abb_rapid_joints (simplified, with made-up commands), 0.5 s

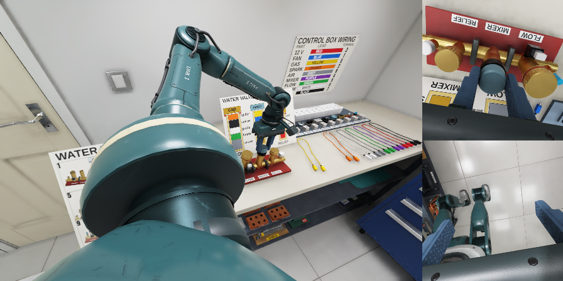R joints -6 124 35 121 -47 92 -135, 306 -281 368, 0 0 -100, 0 -100 0, 110. L joints -33 117 10 101 -70 62 105, 406 444 137, 0 0 -100, -100 3 0, 34. Torso joints 413. Base. Head 71 38. Camera 55 80 533, 26 74 -62, 95 -33 0
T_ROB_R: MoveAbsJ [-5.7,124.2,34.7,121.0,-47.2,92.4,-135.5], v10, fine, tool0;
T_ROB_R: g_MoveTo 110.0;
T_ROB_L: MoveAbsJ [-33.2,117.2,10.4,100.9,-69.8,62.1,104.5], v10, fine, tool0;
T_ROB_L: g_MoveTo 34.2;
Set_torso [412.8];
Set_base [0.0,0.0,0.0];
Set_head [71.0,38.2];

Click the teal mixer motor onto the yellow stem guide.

T_ROB_R: MoveAbsJ [-6.0,124.6,34.9,120.6,-47.0,92.4,-135.6], v10, fine, tool0;
T_ROB_L: MoveAbsJ [-34.1,117.1,10.3,100.8,-69.7,61.3,104.4], v20, fine, tool0;
T_ROB_L: g_MoveTo 25.5;
Set_torso [411.5];
Set_base [0.1,-0.1,0.0];
